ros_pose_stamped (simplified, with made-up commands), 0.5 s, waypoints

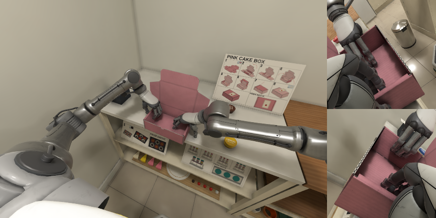R 554 105 875, 2 4 -100, 15 99 5, 104, tips 9 -7 133, 25 113 135, 6 112 135, -11 113 132. L 559 309 908, 0 2 -100, 2 100 2, 16, tips 17 -39 133, 24 -70 135, 6 -72 135, -11 -71 131. Base. Head 25 43. Camera 129 36 1434, 66 30 -69, 42 -91 0
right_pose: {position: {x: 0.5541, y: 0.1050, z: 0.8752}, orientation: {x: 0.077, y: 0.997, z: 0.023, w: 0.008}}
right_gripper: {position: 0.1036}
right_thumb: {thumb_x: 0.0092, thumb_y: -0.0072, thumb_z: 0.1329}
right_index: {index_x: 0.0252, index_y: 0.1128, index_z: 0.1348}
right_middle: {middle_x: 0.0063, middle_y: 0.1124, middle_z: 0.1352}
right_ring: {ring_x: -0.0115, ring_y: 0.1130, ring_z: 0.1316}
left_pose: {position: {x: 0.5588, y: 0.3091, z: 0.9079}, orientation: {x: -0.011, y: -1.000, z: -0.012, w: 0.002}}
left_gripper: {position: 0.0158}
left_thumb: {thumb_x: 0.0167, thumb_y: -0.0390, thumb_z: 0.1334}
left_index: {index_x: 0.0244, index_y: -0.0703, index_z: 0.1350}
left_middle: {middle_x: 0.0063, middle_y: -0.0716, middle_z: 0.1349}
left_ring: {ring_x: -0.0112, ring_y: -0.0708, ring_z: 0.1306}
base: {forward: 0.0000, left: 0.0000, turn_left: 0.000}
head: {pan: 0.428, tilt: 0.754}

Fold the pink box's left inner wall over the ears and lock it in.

right_pose: {position: {x: 0.5517, y: 0.1015, z: 0.8631}, orientation: {x: 0.077, y: 0.997, z: 0.000, w: -0.001}}
right_gripper: {position: 0.0885}
right_thumb: {thumb_x: 0.0089, thumb_y: -0.0059, thumb_z: 0.1331}
right_middle: {middle_x: 0.0066, middle_y: 0.1024, middle_z: 0.1381}
right_ring: {ring_x: -0.0114, ring_y: 0.1127, ring_z: 0.1316}
left_pose: {position: {x: 0.5597, y: 0.3095, z: 0.9093}, orientation: {x: -0.011, y: -0.994, z: 0.106, w: 0.001}}
left_gripper: {position: 0.0001}
left_thumb: {thumb_x: 0.0182, thumb_y: -0.0676, thumb_z: 0.1199}
left_index: {index_x: 0.0232, index_y: -0.0567, index_z: 0.1309}
left_middle: {middle_x: 0.0063, middle_y: -0.0646, middle_z: 0.1319}
left_ring: {ring_x: -0.0112, ring_y: -0.0687, ring_z: 0.1300}
base: {forward: 0.0000, left: -0.0004, turn_left: 0.000}
head: {pan: 0.426, tilt: 0.755}
